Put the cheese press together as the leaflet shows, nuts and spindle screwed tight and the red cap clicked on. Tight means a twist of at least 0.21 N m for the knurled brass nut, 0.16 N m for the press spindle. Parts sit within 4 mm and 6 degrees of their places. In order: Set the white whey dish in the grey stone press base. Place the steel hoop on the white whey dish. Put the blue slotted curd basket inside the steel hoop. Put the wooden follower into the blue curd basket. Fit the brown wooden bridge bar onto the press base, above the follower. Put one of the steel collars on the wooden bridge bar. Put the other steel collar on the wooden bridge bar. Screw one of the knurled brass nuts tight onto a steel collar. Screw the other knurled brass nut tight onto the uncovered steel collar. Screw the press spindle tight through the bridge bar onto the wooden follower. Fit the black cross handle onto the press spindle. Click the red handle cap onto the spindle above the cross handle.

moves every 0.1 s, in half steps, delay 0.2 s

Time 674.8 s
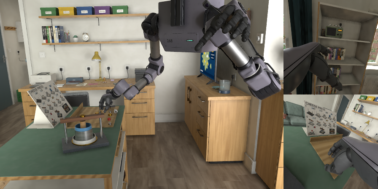C514 R436616623468595494442485580031t515524624i523570625m505570625r489540566l473537560e523554657 L541502396434559454476542588096t515512623i526395624m505394625r484394622l460398603e613547468

R529562582504486476500
R519574566505488473500
R507574537503488474500
R497564508502490477500
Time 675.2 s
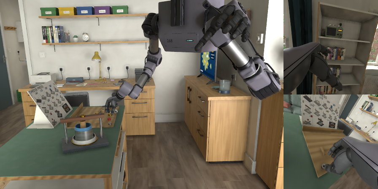C514 R444631643484599494432493573031t515524624i523570625m505570625r489540566l473537560e520540671 L541502396434559454476542588096t515512623i526395624m505394625r484394622l460398603e613548469

R494538496
hold
hold
hold
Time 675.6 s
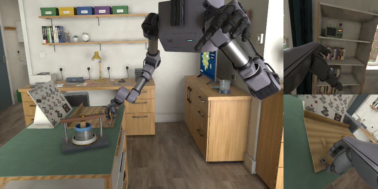C514 R443639643495600495429500570031t515524624i523570625m505570625r489540566l473537560e519544668 L541502396434559454476542588096t515512623i526395624m505394625r484394622l460398603e613548469

R495512494
R490526489t500501500i500499500m500498500
R488532486t500505500i500495500m500495500
R491528491t500508500i499492500m500492500
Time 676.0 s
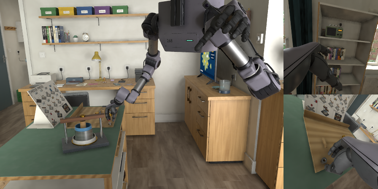C514 R443641643495600495429500570031t515524624i523570625m505570625r489540566l473537560e519545667 L541502396434559454476542588096t515512623i526395624m505394625r484394622l460398603e613548469

R496518495t500510500i499490500m500490500
R499508498t500504500i500495500m500495500
Rt501500500i500499500m500499500
Rt502513496i500494498m500495497r500500499l500500499
